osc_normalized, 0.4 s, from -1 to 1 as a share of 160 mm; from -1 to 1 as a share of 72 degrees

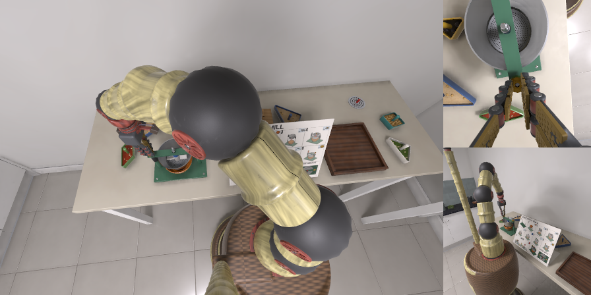R 393 463 189, 0 0 -100, -100 10 0, 14. Camera 34 187 874, 46 -2 -89, -5 -100 0

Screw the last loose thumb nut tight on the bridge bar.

[-0.002, 0.003, -0.003, 0.002, -0.004, -0.638, 0.79]
